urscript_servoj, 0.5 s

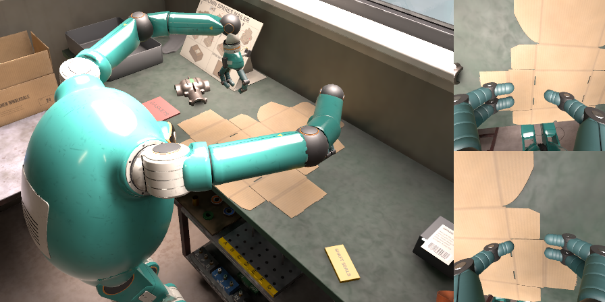R joints 94 48 -80 64 -78 77 -57, 602 -181 79, 0 15 -99, 2 -99 -15, 44, tips 0 -32 134, 12 29 130, -12 29 130. L joints 98 55 -73 78 -79 85 -45, 564 169 160, 0 -14 -99, 1 -99 14, 43, tips 0 31 134, 12 -30 130, -12 -30 130. Torso joints 462. Base. Camera -275 -849 982, 47 60 -64, 79 -62 0
servoj([1.6454, 0.8446, -1.3938, 1.1230, -1.3646, 1.3446, -0.9954]) # right
rq_move(166) # right
set_thumb([0.000, -0.032, 0.134]) # right
set_index([0.012, 0.029, 0.130]) # right
set_middle([-0.012, 0.029, 0.130]) # right
servoj([1.7066, 0.9607, -1.2734, 1.3666, -1.3761, 1.4876, -0.7842]) # left
rq_move(168) # left
set_thumb([0.000, 0.031, 0.134]) # left
set_index([0.012, -0.030, 0.130]) # left
set_middle([-0.012, -0.030, 0.130]) # left
set_torso([0.462])
set_base([0.000, 0.000, 0.0000])

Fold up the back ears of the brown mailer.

servoj([1.5952, 0.8092, -1.3711, 1.0342, -1.3441, 1.2996, -1.0772]) # right
rq_move(161) # right
set_thumb([0.000, -0.032, 0.130]) # right
set_index([0.012, 0.031, 0.130]) # right
set_middle([-0.012, 0.031, 0.130]) # right
servoj([1.5830, 0.9350, -1.2775, 1.3000, -1.4028, 1.3700, -0.8799]) # left
rq_move(161) # left
set_thumb([0.000, 0.032, 0.130]) # left
set_index([0.012, -0.031, 0.131]) # left
set_middle([-0.012, -0.031, 0.131]) # left
